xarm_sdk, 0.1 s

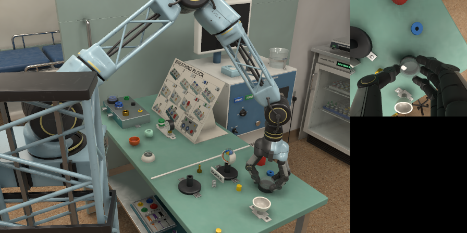R 194 -662 43, 0 0 -100, -32 -95 0, 48, tips 0 -32 175, 30 27 177, 0 38 179, -30 22 176. Base. Camera -779 -287 790, 89 -4 -45, -5 -100 0
arm.set_servo_cartesian([194.4, -662.4, 43.2, -179.9, 0.0, -18.8])
arm.set_gripper_position(266)
arm.move_thumb(0.0, -32.4, 175.2)
arm.move_index(30.3, 26.7, 176.8)
arm.move_middle(0.0, 38.5, 178.6)
arm.move_ring(-30.3, 22.2, 176.0)
base.move(0.0, 0.0, 0.0)

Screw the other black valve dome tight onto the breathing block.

arm.set_servo_cartesian([197.5, -660.1, 69.4, -179.9, 0.0, -15.7])
arm.set_gripper_position(183)
arm.move_thumb(0.0, -18.5, 171.5)
arm.move_index(30.3, 22.1, 175.7)
arm.move_middle(0.0, 19.6, 174.8)
arm.move_ring(-30.3, 22.0, 176.0)
base.move(0.2, 0.0, 0.0)
